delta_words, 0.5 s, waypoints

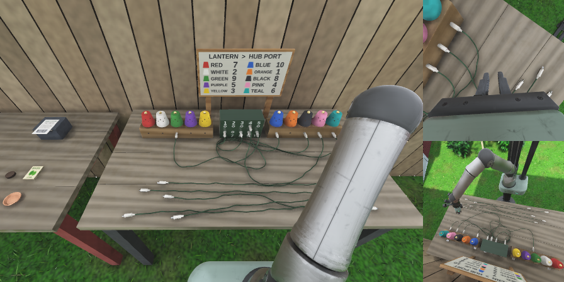R 584 597 518, 25 95 21, 63 0 -78, 19. Base. Head 0 46. Camera 704, 0 72 70, 100 0 0

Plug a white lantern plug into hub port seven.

R right 13 down 34 near 88 tipnear 1 cw 32 tipleft 3 B500500500
